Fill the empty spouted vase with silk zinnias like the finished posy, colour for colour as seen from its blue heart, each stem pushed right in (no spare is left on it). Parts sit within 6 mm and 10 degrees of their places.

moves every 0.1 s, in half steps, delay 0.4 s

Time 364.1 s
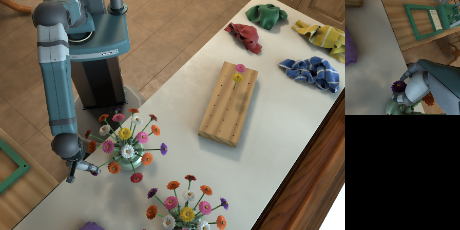C560 R435763344556583496422555529023t515520624i515571625m507545566e417661418

hold
hold
Rt500503500i500497500
R500500500t500501500i500499500
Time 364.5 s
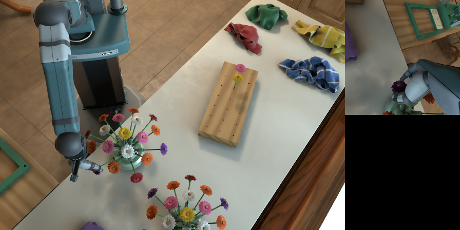C560 R435764344556583496422555529023t515520624i515571625m507545566e417661418

Rt500499500i500501500
Rt500497500i500503500
R496498498t500494500i500507500
R494496495500502500500t500482500i500519500m500499504
R485488484500504500500t500482500i500520500m500499505
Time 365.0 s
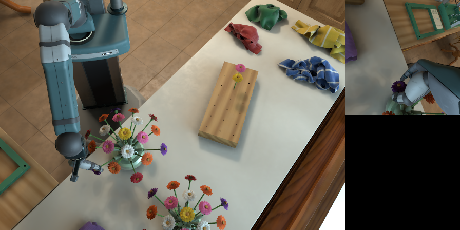C560 R435764344556583496422555529024t515519624i515572625m507545566e417661418

R475478473498506499500t500487500m500500505
R462466467496506498500m500500504
R452458465494506499500
R444448468487504499500
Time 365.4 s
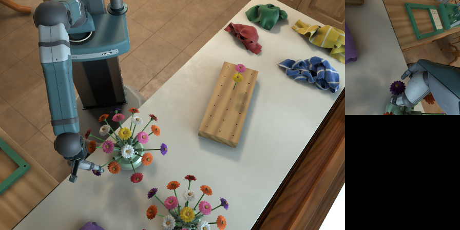C560 R434763343556583495422555530047t515505624i515589626m507544570e417662418

R444444474484500497500
R454454485486498498500m500500501
R471470491489500499500
R487486494
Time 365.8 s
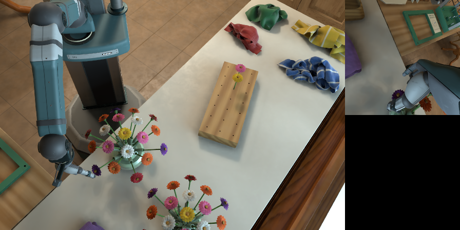C560 R424754335557582489424557530055t515499624i515594626m507544573e412661418

R496494498
hold
hold
hold
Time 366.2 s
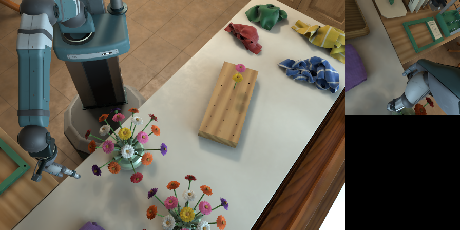C560 R417747333557580483424560525055t515499624i515594626m507544574e409657421

hold
hold
hold
hold
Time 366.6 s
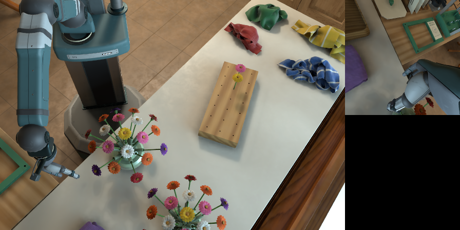C560 R417747333557580483424560525055t515499624i515594626m507544574e409657422

hold
hold
hold
hold
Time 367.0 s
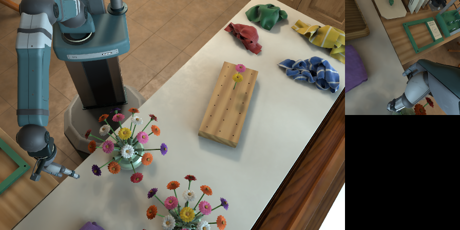C560 R417747333557580483424560525055t515499624i515594626m507544574e409657421

done
